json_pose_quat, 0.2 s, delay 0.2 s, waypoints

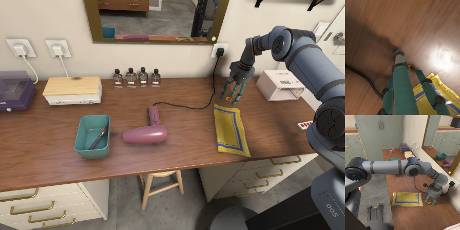R 48 -631 13, -1 -1 -100, -96 29 0, 65. Base. Camera 552 8 645, -20 -64 -74, -98 18 11
{"arm": {"position": [0.048, -0.631, 0.013], "rotation": [0.004, 0.596, -0.803, 0.001], "gripper": 0.065}, "base": [0.000, 0.000, 0.000]}

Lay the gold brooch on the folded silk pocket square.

{"arm": {"position": [0.048, -0.632, 0.014], "rotation": [0.005, 0.596, -0.803, 0.003], "gripper": 0.013}}
